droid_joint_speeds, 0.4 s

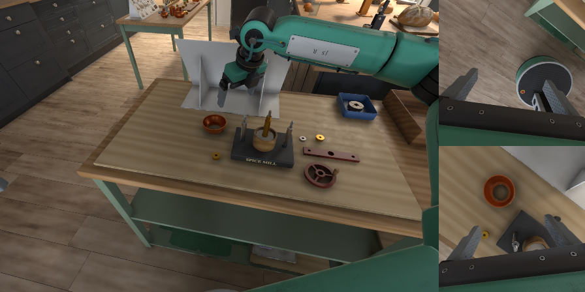R joints 101 42 -92 100 -90 81 36, 647 -179 186, 27 11 -96, 38 -92 0, 106. L joints 98 81 -80 121 100 -104 42, 436 419 191, 0 0 -100, 0 -100 0, 110. Torso joints 535. Base. Camera 133 -16 526, 68 -15 -72, -21 -98 0

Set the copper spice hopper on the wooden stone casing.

[-0.20, -0.58, -0.12, -0.83, 0.23, 0.19, -1.59, 0.04, 0.00, 0.00, 0.00, 0.00, 0.00, 0.00, 0.00, 0.00, 0.000, 0.000, 0.000, 0.000]
